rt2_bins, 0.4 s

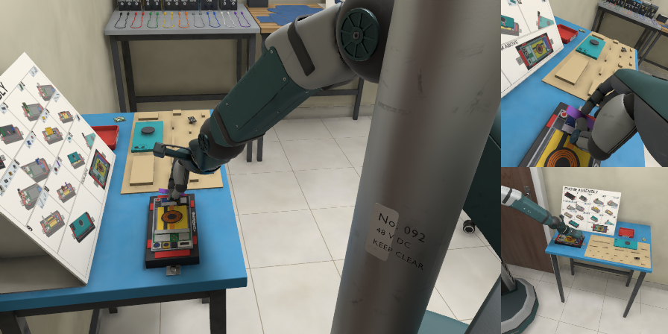R 155 698 42, -32 25 -91, 63 78 -1, 2, tips 17 33 107, 18 57 108, 6 44 69. Base. Camera -253 110 542, 63 57 -53, 69 -73 3

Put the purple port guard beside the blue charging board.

0 127 131 126 128 128 128 255 128 128 128 128 128 128 128 128 128 128 128 128
